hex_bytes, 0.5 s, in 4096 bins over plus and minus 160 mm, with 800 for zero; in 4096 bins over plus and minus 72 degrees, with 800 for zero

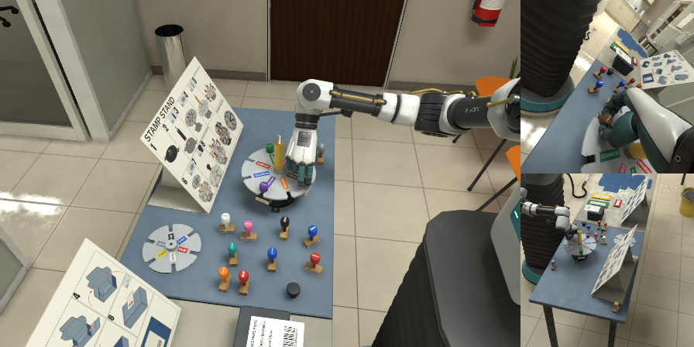R 116 774 756, 1 100 -3, -21 -3 -98, 21, tips 15 31 123, 23 67 125, 5 66 124, -10 43 56, -22 42 51. Base. Camera 888, -1 71 71, 100 1 0

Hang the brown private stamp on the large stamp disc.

7738D564E8307E181B9FA80C7AE80C80D82F8018108428038057EB8638097D6866800800800
